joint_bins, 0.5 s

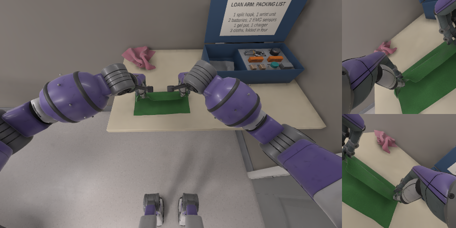R joints 61 24 -50 108 16 -84 46, 522 -52 836, 1 0 -100, 99 12 1, 0, tips 18 41 125, 22 55 127, 4 48 125, -13 47 122. L joints 73 43 -65 113 25 -76 62, 518 123 834, 1 0 -100, -100 4 -1, 0, tips 17 -39 125, 21 -54 127, 4 -52 126, -12 -47 122. Torso joints 421. Base. Head 0 60. Camera 157 0 1285, 50 0 -87, 0 -100 0

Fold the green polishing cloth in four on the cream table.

119 130 126 131 130 125 129 0 128 128 128 128 128 128 128 128 128 128 128 128 121 131 125 131 133 130 125 0 128 128 128 128 128 128 128 128 128 128 128 128 128 128 128 128 128 128
